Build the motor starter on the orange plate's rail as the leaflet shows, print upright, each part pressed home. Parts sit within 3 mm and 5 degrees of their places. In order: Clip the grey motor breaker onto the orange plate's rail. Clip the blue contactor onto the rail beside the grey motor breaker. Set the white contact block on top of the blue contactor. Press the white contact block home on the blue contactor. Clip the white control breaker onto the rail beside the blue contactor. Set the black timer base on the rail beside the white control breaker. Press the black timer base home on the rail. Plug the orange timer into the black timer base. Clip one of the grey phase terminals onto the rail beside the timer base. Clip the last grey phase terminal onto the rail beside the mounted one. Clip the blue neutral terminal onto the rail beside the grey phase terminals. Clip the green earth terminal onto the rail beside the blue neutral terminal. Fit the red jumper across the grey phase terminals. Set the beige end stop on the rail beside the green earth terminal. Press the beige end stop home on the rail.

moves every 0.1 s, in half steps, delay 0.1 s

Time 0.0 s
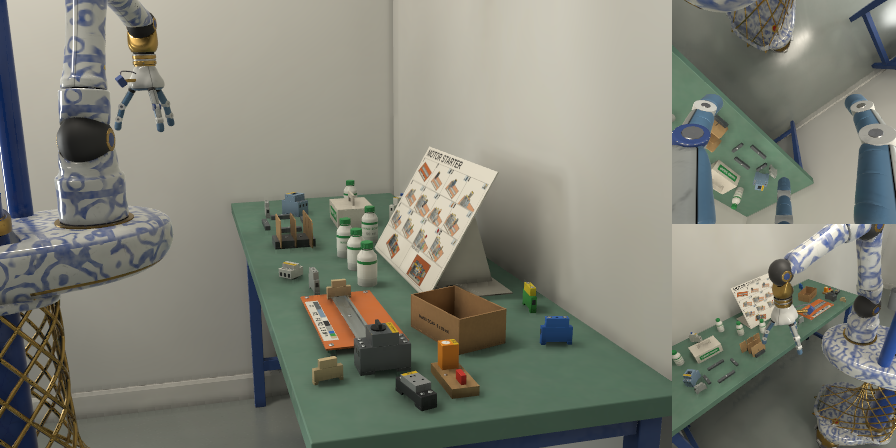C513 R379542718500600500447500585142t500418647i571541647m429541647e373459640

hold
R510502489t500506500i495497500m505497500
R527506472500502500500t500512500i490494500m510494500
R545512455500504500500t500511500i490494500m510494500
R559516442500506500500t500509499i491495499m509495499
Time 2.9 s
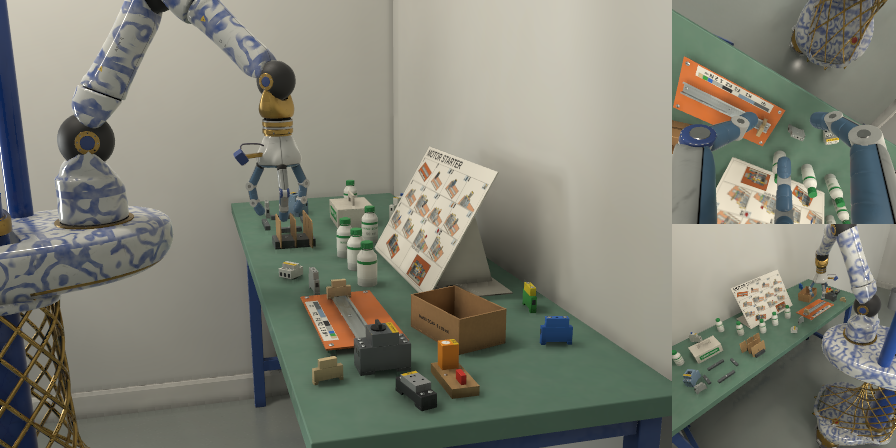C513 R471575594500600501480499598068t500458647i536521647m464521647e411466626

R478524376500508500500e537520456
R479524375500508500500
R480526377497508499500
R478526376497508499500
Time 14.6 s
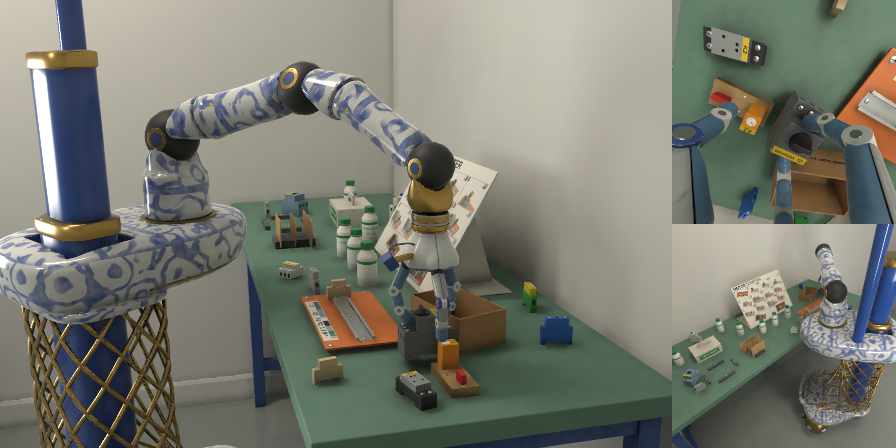C513 R536603525500600499483501599071t500435647i529516646m473516646e485515583

R487416524e488436532
R473426546500498500500
R459454574
R448484592
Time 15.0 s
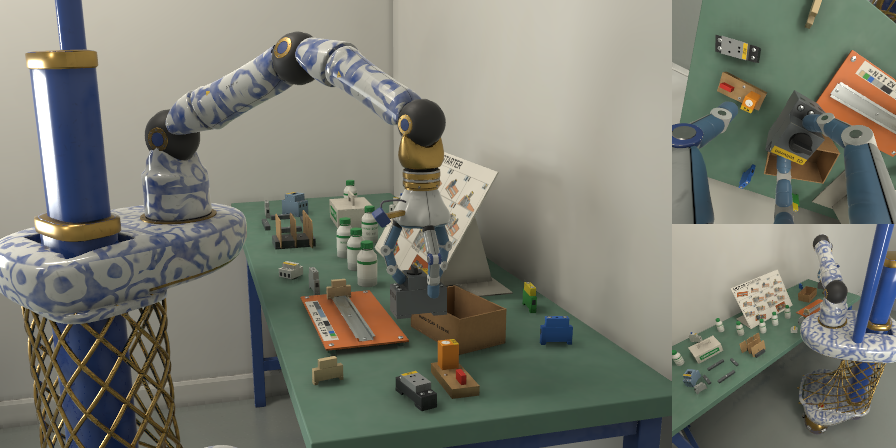C513 R533589530501600499483501599071t500435647i529516646m473516646e483502590

R443502601501498502500
R443510601501496502500
R444518599e473450561
R444526599e475462556
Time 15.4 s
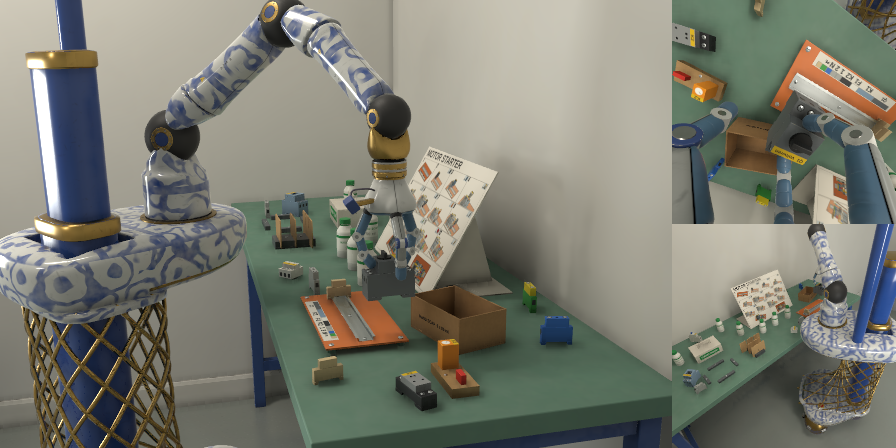C513 R522588550501600499481502598071t500435647i529516646m473516646e476485605

R446530598502498504500e474468548
R447530595e475472540
R453528584503498501500e478476534
R460524571
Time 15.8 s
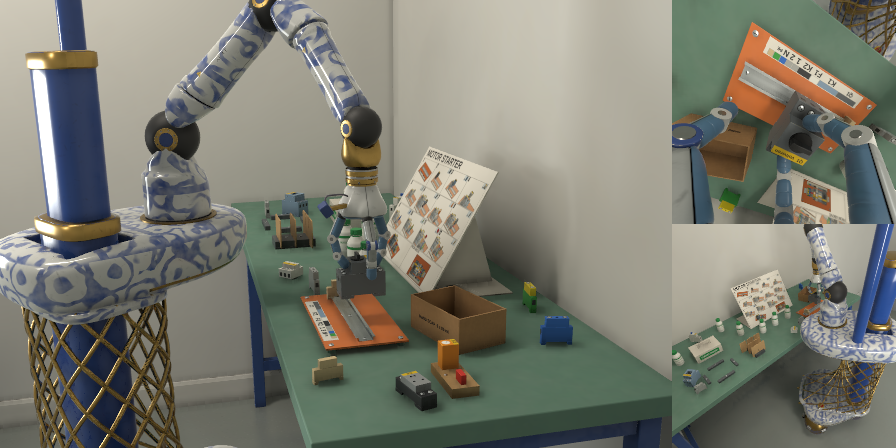C513 R510595573500600499480501598071t500435647i529516646m473516646e470477616

R468518555501498502500
R477512540
R486506522
hold
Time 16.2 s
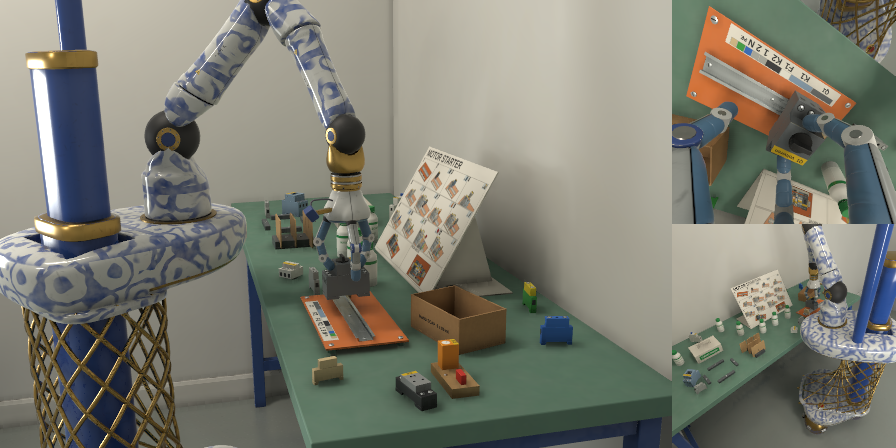C513 R504599584500600499479501598071t500435647i529516646m473516646e467474621

R500498500
hold
hold
R500498500
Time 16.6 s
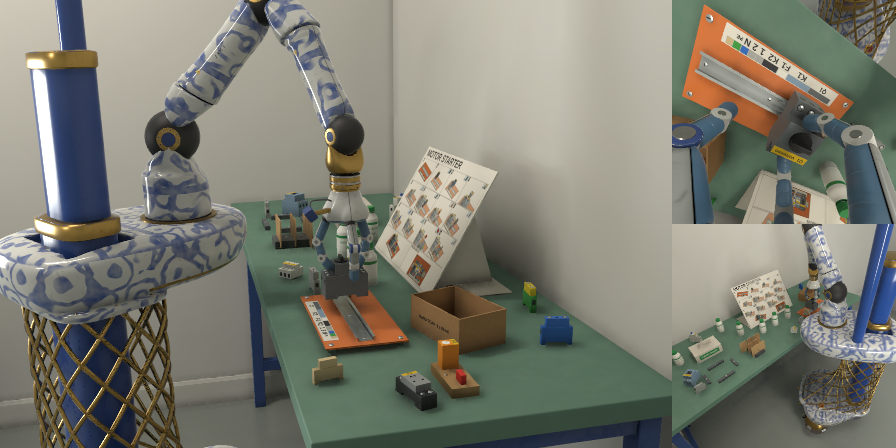C513 R504599584500600500479500598071t500435647i529516646m473516646e467474621

R501500502
R499504512502500499500
R494510520
R492512526
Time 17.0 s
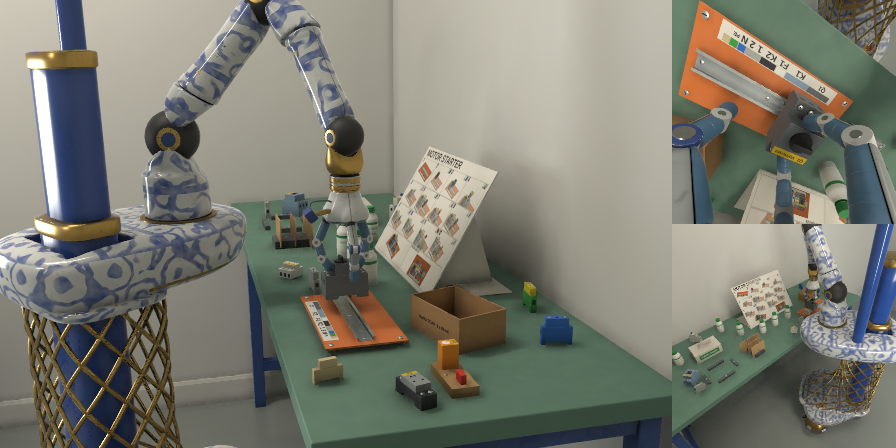C513 R503600586500600500479500598071t500435647i529516646m473516646e467474621

R493514528503500501500
R498514519
R497512508
R497508504
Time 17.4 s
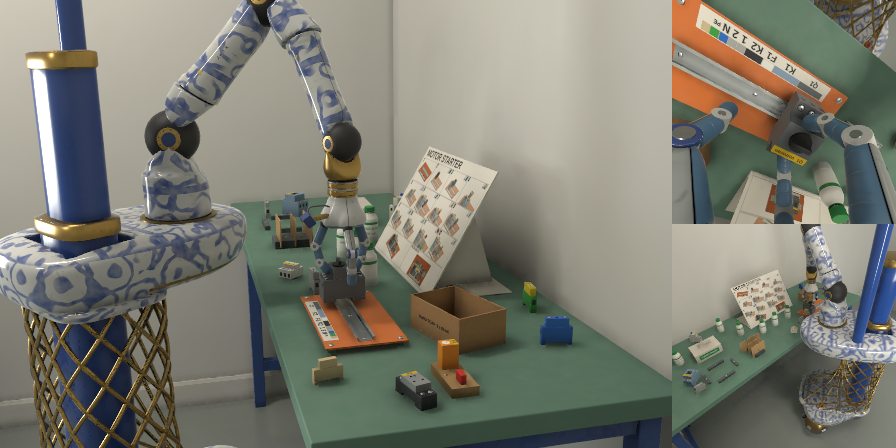C513 R502603590500600501479499598071t500435647i529516646m473516646e468475622

R498506501
R500504500
R500506500
R500510500501500497500
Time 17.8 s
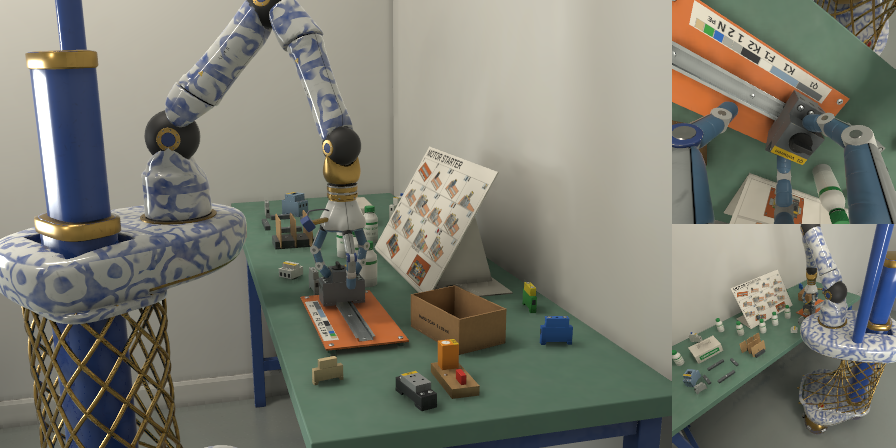C513 R502605590500600501479499598071t500435647i529516646m473516646e469475621

R500512500502500495500
R500514500
R500518500501500497500i497501501m499501501e504506480
R500518500i496502501m498502502e505506478
